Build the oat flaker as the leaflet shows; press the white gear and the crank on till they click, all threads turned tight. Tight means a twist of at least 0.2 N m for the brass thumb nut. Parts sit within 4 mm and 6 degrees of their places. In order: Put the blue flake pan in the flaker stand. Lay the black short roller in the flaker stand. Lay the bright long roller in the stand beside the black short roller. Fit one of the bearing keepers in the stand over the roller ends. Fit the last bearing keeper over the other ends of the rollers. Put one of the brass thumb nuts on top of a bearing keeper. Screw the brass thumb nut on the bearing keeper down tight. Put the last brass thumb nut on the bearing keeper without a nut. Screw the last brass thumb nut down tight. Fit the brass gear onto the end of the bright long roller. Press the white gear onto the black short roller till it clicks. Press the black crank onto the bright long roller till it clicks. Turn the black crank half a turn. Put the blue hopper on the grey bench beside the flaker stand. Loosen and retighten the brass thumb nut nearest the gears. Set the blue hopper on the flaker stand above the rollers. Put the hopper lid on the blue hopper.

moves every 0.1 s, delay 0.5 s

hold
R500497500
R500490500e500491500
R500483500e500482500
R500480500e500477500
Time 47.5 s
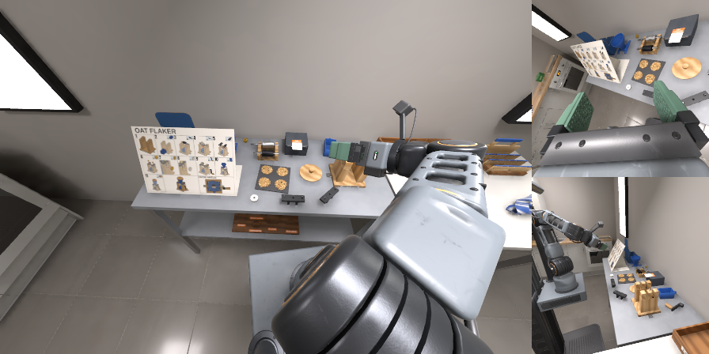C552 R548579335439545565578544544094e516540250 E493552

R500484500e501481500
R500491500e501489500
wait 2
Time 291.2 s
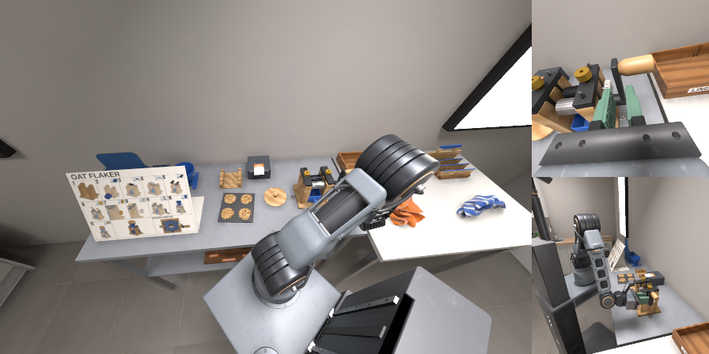C549 R583645372491519598600500510019e558559308 E456549

R505491503
R505491503
R505492504
R504494508501501500500
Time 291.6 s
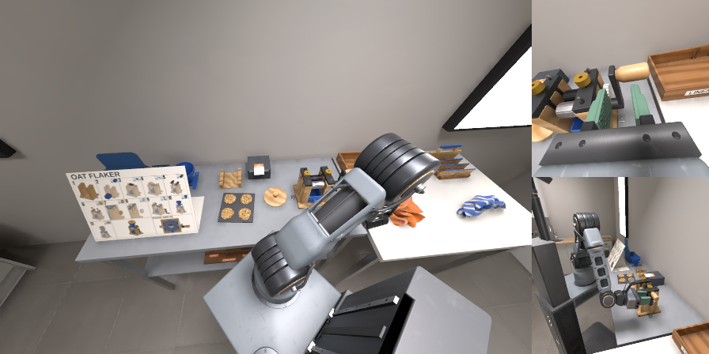C549 R585642373491518598600500510042e557558307 E456549

R502497513
R500500517
R499502518
R499502512
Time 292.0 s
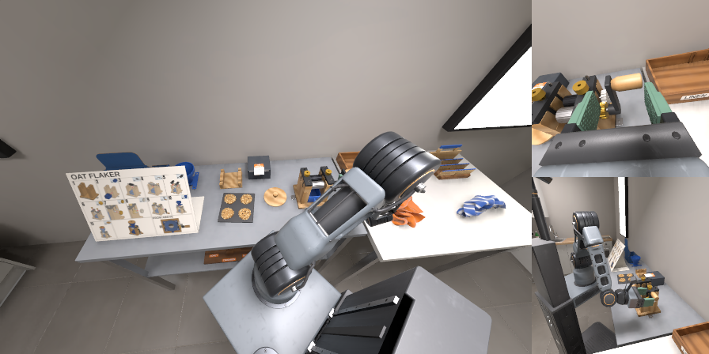C549 R587639374491518598600500510070e556557307 E456549

hold
hold
hold
R500500500500500500482
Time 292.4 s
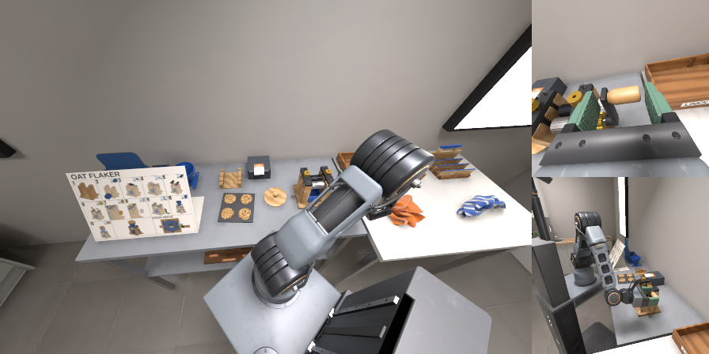C549 R588638381491517598600500509070e555557310 E456549

hold
hold
hold
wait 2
R500500497
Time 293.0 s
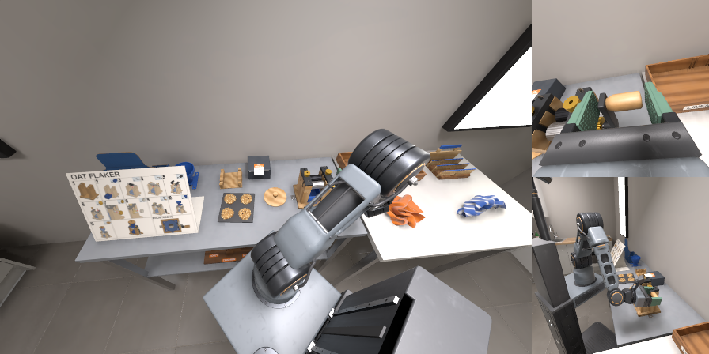C549 R588639382491517598600500509070e555558310 E456549

R501504483
R503509467
R503520462
R503528467
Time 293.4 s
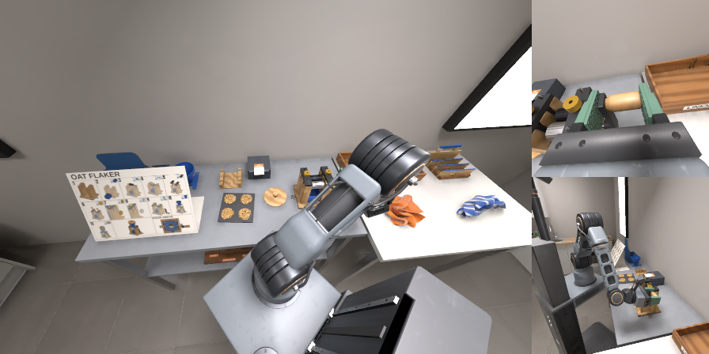C549 R588639382491517598600500509054e555558311 E456549

R502536476
R501540486
R499542498
R498541509
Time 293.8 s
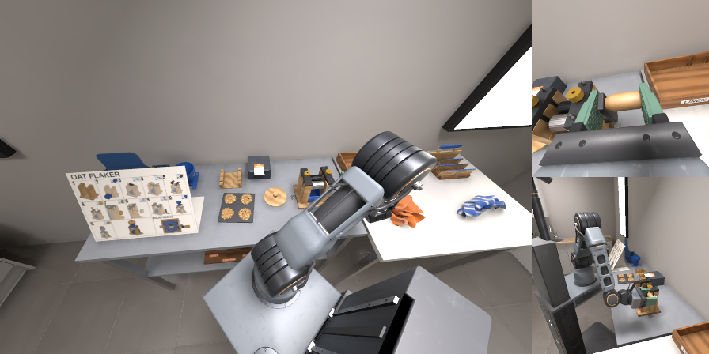C549 R588641373492517598600500508055e559559306 E456549

R497538520
R497532529
R497523535
R497515536499501500500
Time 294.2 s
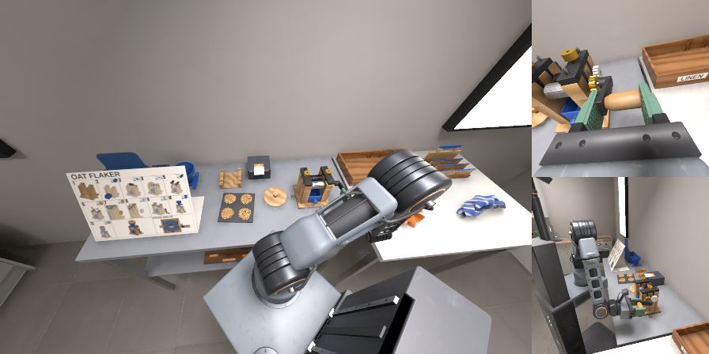C549 R589656364491516598600500509055e569570306 E456549

R497506528
R498501517
R500499508
R500499503
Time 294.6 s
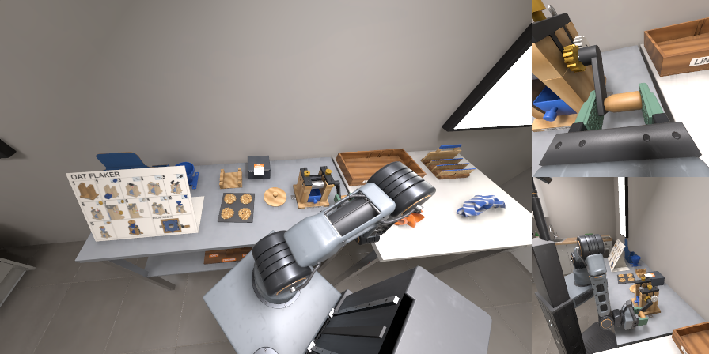C549 R588671373490517598600500510055e573583315 E456549

hold
hold
hold
R500499501500500500514
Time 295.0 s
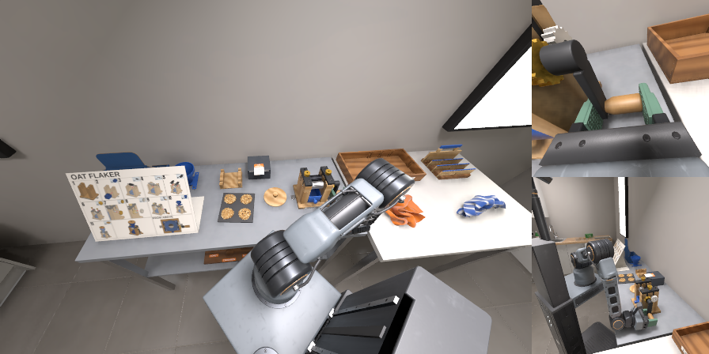C549 R587674382491517598600500510055e571585320 E456549

hold
hold
hold
hold
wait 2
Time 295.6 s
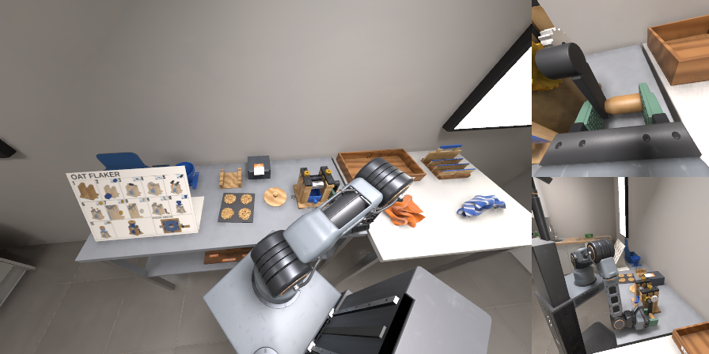C549 R587674383491517598600499509054e571585320 E456549

hold
R501500495
R501498486
R502497480
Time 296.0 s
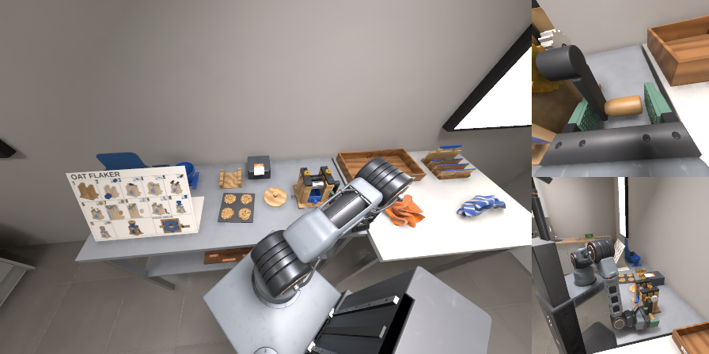C549 R587673383491517598600499509068e571585320 E456549

R502497479
R501498484
R500498490
R500499495
hold
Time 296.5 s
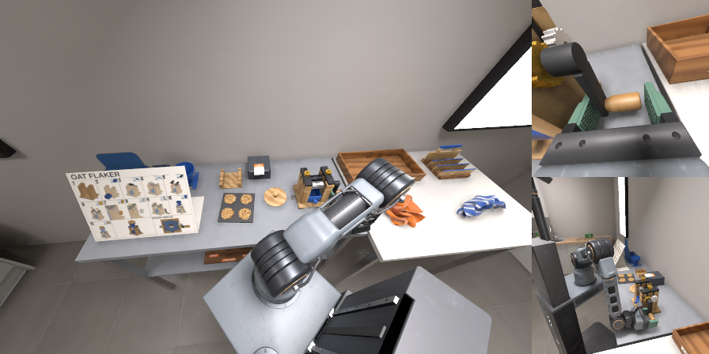C549 R588673379491517598600500509068e572584317 E456549

R500500500
hold
hold
R495494488500496497462
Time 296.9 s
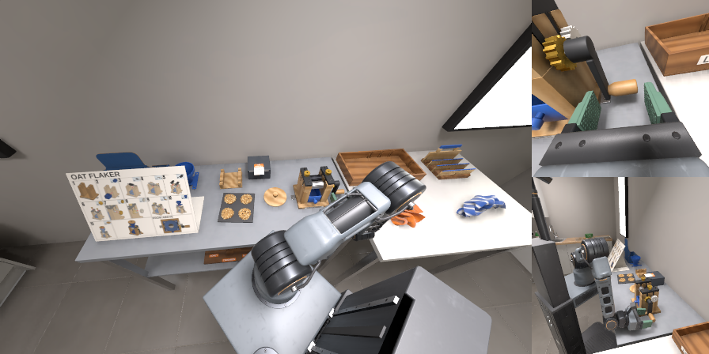C549 R588672373491517598600500509068e573583314 E456549

R487487477501491492500
R476479474501485486500
R466475480501480482500
R461470482502476479500
R460467482503475478500
